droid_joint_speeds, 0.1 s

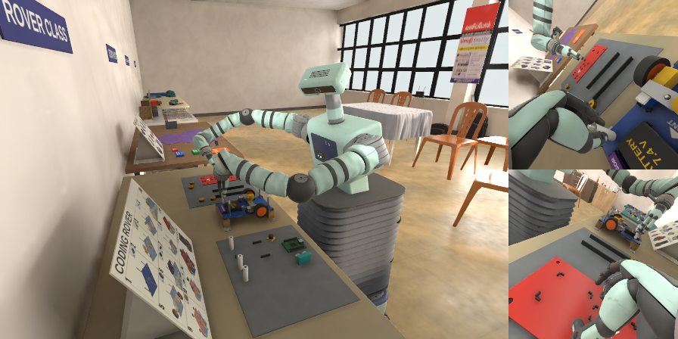R joints 101 70 -123 52 -49 106 43, 524 -411 36, -31 0 -95, -2 100 0, 39, tips 13 4 97, 13 74 97, 5 37 63. L joints 87 29 -52 72 115 -83 -13, 585 -40 81, 1 0 -100, -1 100 0, 6, tips 13 -29 104, 20 -47 105, 5 -47 105. Torso joints 137. Base. Camera 793 930 560, -31 -88 -35, -94 34 -1

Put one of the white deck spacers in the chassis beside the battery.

[0.00, 0.00, 0.00, 0.00, 0.00, 0.00, 0.00, 0.52, 0.000, 0.000, 0.000, 0.000, 0.000, 0.000, 0.000, 0.000, 0.000, -0.05, 0.00, -0.01, 0.02, -0.05, 0.04, -0.02, 1.00, 0.004, 0.011, -0.001, 0.002, -0.017, 0.007, 0.004, -0.022, 0.007, 0.000, 0.000, 0.000, 0.00]
